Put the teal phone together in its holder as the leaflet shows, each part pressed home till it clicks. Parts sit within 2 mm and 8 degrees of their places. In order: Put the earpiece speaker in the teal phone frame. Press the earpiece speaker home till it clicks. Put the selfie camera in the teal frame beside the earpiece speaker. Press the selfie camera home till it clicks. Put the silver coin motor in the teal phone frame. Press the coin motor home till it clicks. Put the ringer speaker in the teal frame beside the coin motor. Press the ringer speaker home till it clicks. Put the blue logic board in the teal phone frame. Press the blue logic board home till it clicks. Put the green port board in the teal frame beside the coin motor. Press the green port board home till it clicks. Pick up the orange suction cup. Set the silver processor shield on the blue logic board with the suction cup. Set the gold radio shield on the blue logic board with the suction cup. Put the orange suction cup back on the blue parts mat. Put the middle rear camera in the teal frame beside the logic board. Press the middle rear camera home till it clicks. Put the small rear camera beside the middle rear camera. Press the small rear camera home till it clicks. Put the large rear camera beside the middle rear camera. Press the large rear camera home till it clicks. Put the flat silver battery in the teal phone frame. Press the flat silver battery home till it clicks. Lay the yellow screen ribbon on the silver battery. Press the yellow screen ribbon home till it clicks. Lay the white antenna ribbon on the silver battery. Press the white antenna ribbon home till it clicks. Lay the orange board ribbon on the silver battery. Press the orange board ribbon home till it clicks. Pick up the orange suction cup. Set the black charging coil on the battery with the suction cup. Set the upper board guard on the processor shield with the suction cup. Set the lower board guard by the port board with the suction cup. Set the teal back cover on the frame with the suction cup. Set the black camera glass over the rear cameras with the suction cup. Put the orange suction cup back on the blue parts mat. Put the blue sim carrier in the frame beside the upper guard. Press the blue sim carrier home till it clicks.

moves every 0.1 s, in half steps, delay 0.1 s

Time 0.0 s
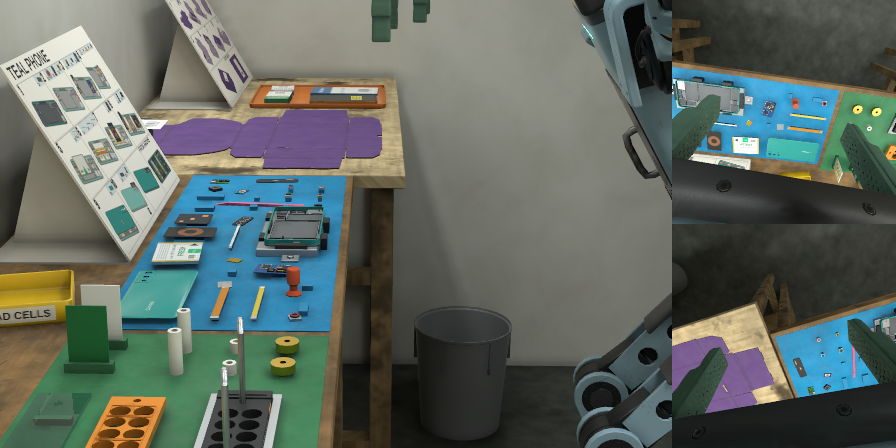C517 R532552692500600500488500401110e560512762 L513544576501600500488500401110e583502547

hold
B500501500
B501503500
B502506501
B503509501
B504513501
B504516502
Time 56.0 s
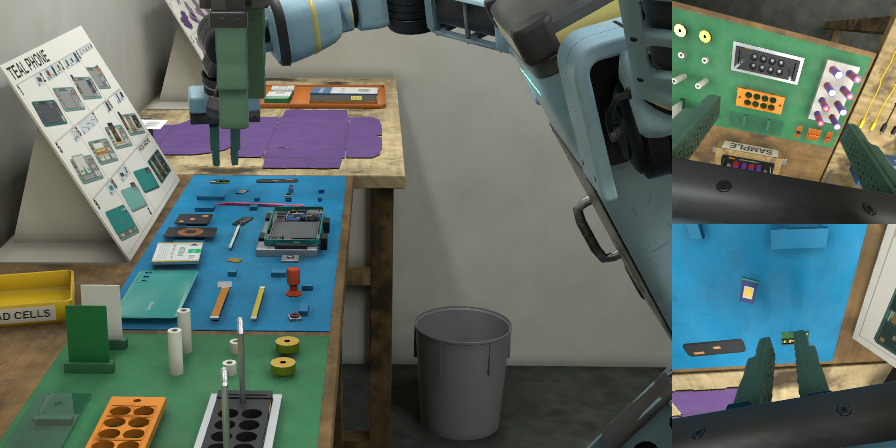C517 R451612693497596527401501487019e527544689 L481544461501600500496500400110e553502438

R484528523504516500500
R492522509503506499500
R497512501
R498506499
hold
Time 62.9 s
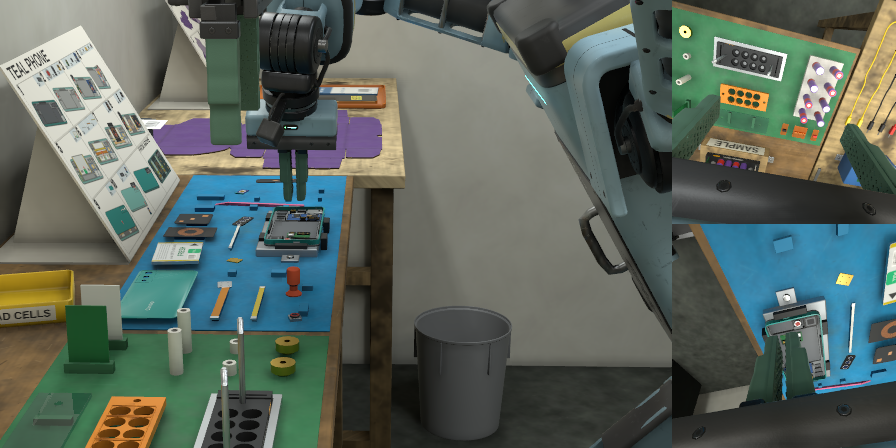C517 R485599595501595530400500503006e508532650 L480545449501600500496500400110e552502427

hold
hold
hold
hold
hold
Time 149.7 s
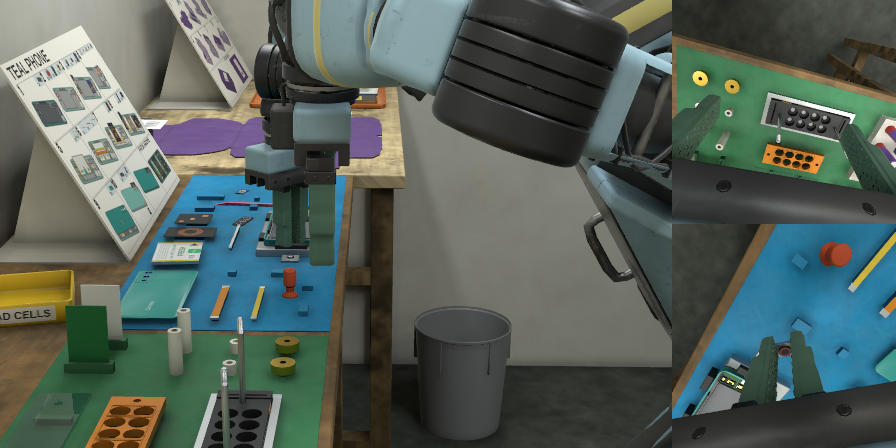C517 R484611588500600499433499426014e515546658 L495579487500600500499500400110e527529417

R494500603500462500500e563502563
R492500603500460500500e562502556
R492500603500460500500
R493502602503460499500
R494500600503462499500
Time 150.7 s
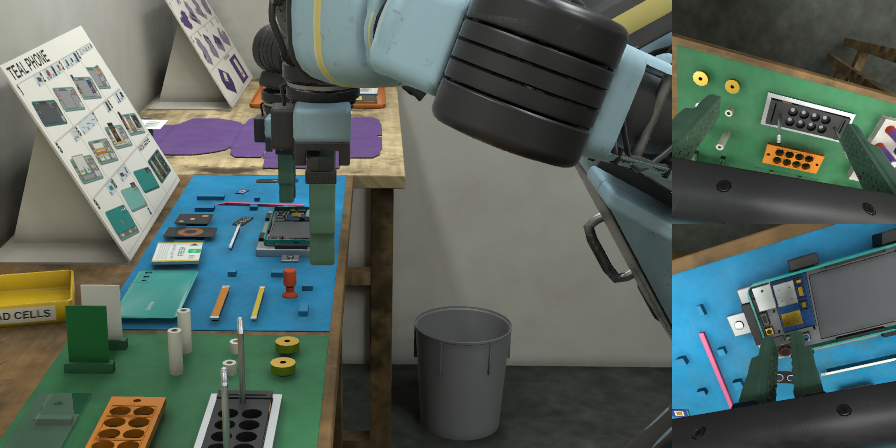C517 R481612638500600499493499400014e544549682 L495579487500600500499500400110e527529417

R498508503
hold
hold
hold
R499504497501502498500
R497508498501504498500
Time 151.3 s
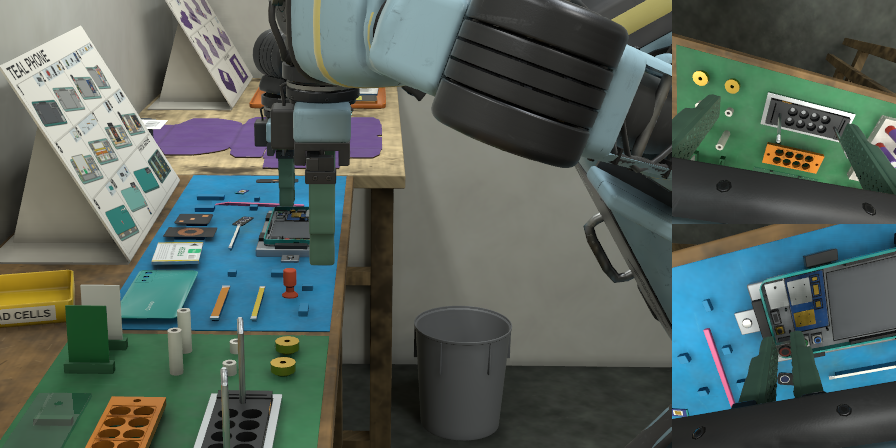C517 R480614641500600499497499400014e544550682 L495579487500600500499500400110e527529417

R497508498
R497506498500502500500
hold
hold
hold
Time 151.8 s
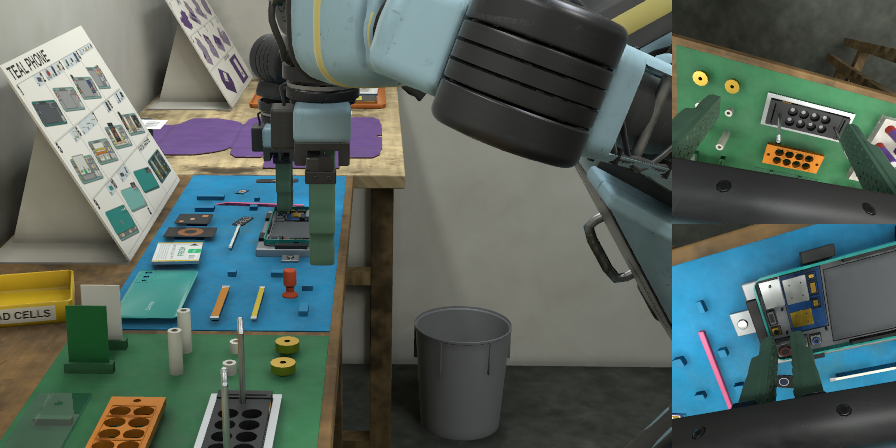C517 R480616640501600500495500400014e543550681 L495579487500600500499500400110e527529417

R500500500500502500504
hold
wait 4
R500498500
R500496500500498500500
R498496496498496499500
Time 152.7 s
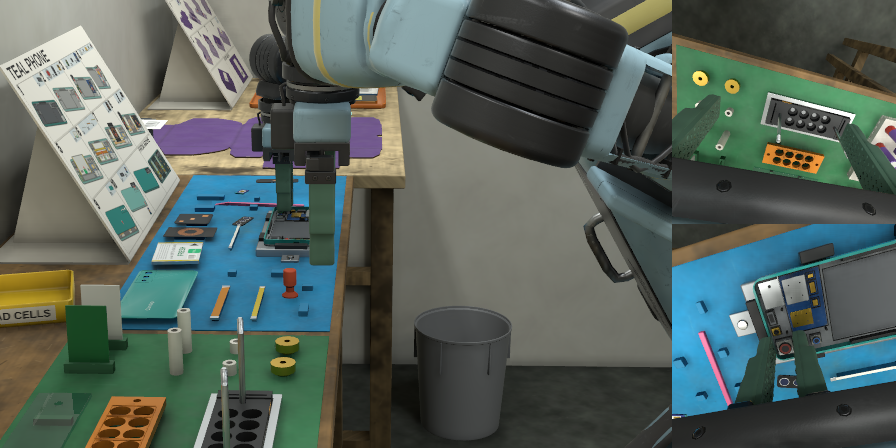C517 R480616640501600500494500400018e543550681 L495579487500600500499500400110e527529417

R496498495497494501500
hold
hold
hold
R500500500500500500482
hold
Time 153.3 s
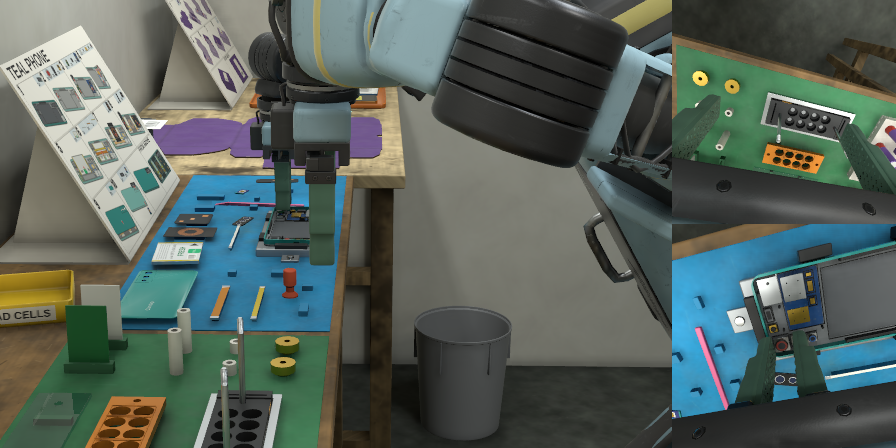C517 R479615640501600499497499400018e543550681 L495579487500600500499500400110e527529417

hold
hold
R500502500
R500504500
R500508500e497494498
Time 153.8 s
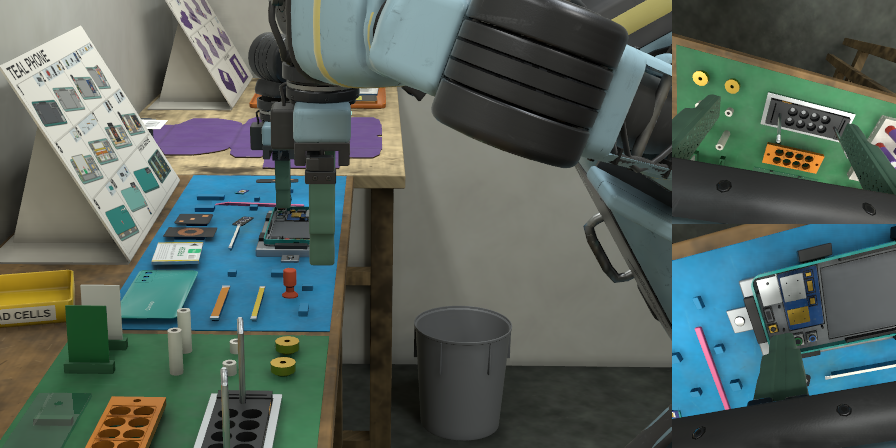C517 R479615640501600499498499400000e543550681 L495579487500600500499500400110e527529417

R500512500
R500518500
R500526500
R500528500501500498500
hold
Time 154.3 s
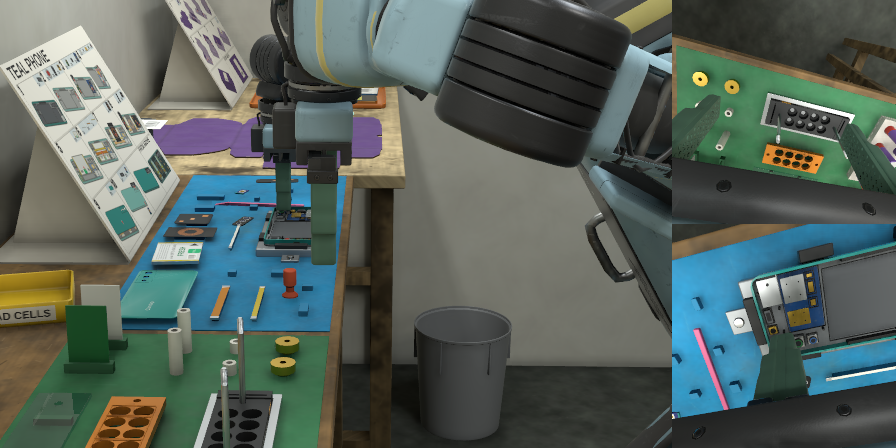C517 R479616640500600499497499400000e543550681 L496579487500600500499500400110e527529417

R500518500
R500506500
R500492500
R500482500
R500472500500500500524
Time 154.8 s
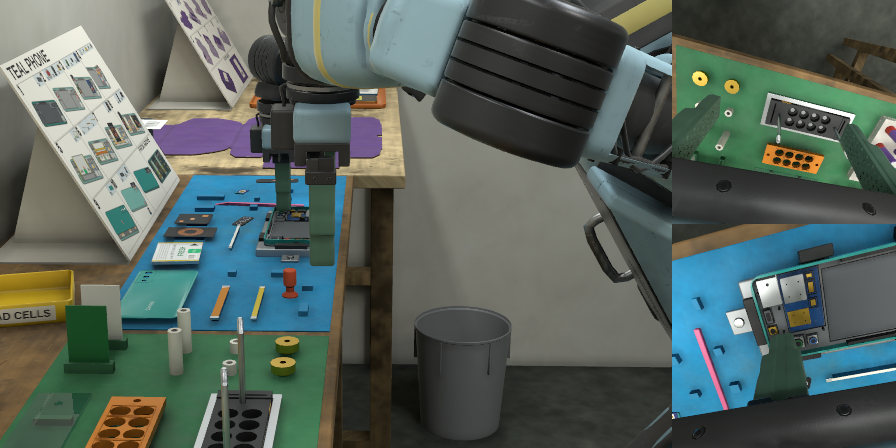C517 R479616640501600499498499400000e542549681 L495579487500600500499500400110e527529417

R500472500
R500480500
R500490500
hold
hold
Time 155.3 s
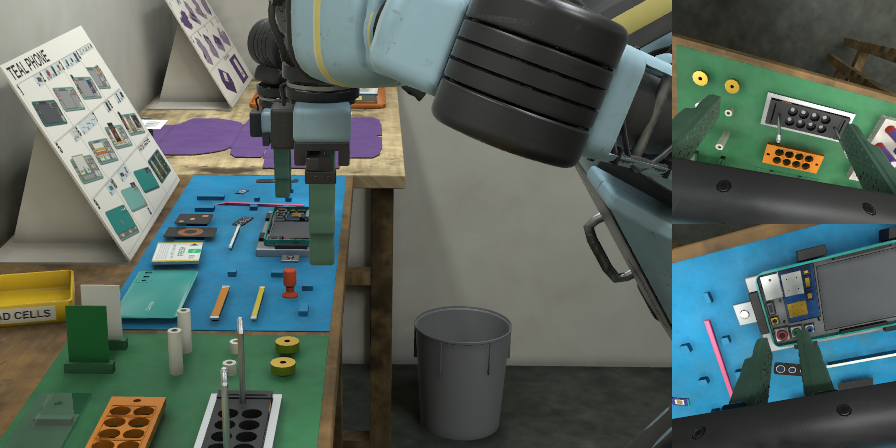C517 R479610640501600499497499400024e543548681 L495579487500600500499500400110e527529417

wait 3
R495502493499500502540
R487502483499500502540
R471500465500498500540
R455500446501496498540
R444500433500496500533e430492453
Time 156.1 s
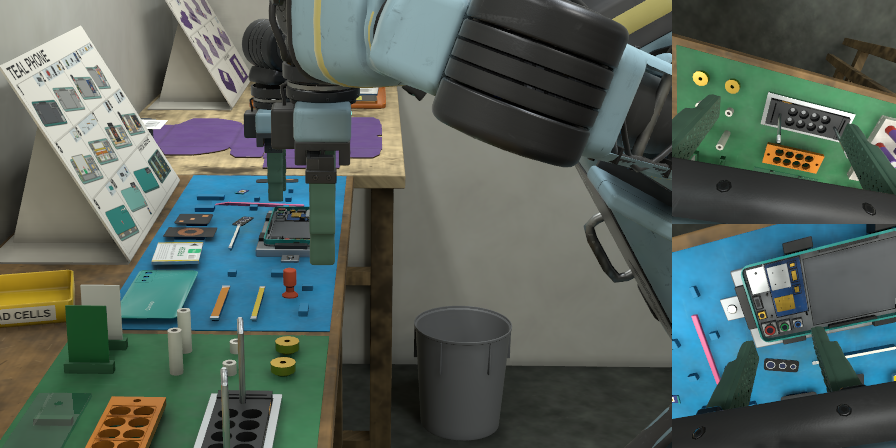C517 R476610636500600499498499400057e539548679 L495579487500600500499500400110e527529417

R439500429500496500500e429490446
R439498426500496500500e429494439
R437500425e432496434
R439502426499496502500
R440502427501496503500
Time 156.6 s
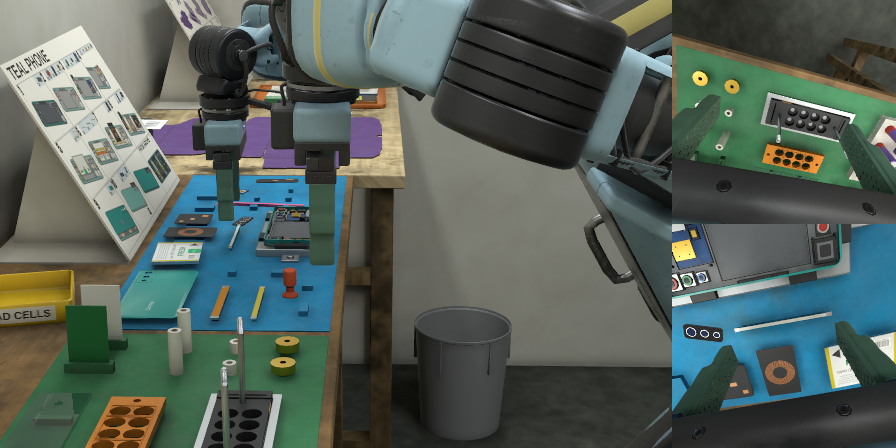C517 R459610617501600499501499400090e519546663 L495579487500600500499500400110e527529417

R445510432502496501500
R451520440500496500500
R468528463
R484528484
R494522494
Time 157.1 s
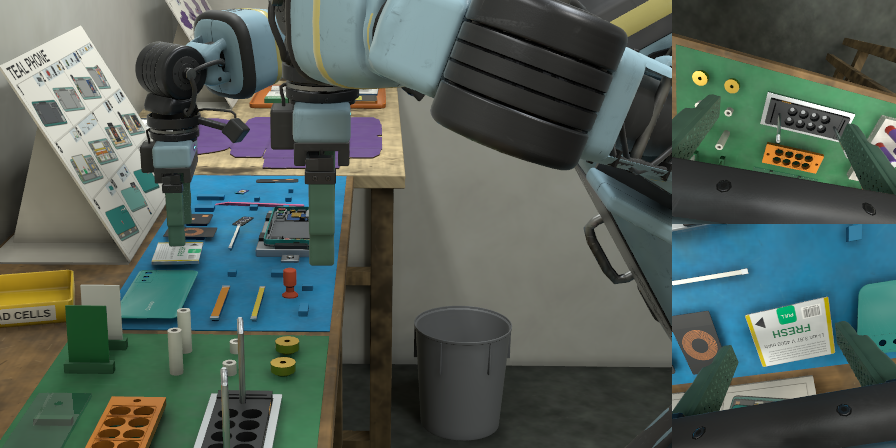C517 R446614600501600500505499400090e507549645 L495579487500600500499500400110e527529417

R499512497
hold
hold
hold
R500508500
R498514499
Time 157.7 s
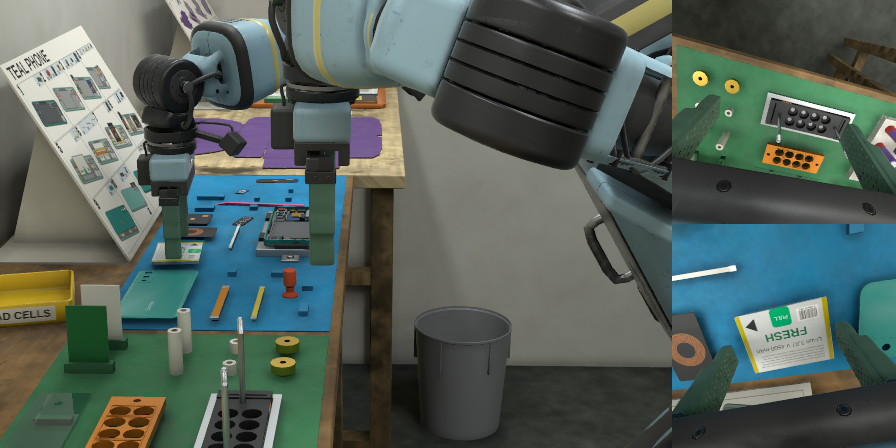C517 R445617600501600499505499400090e506551644 L495579487500600500499500400110e527529417

R498514499
R498510499501500503500
R498506499
R500504500500500500500
hold
